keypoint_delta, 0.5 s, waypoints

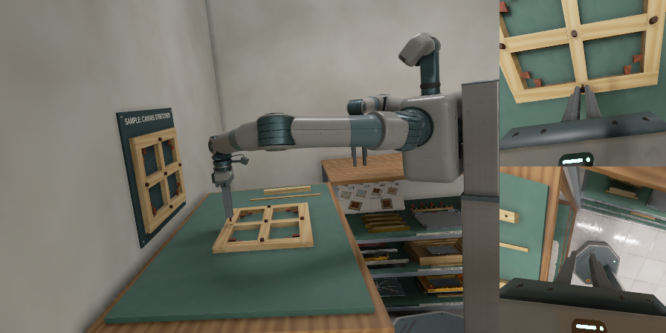R 474 340 1667, -1 100 0, 100 1 -3, 33. L -123 397 1303, 0 100 0, -12 0 -99, 12. Base. Camera 1314, -2 17 98, 99 12 0

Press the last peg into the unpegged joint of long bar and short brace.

R500500500 L500517500502500512499500490 B500500500
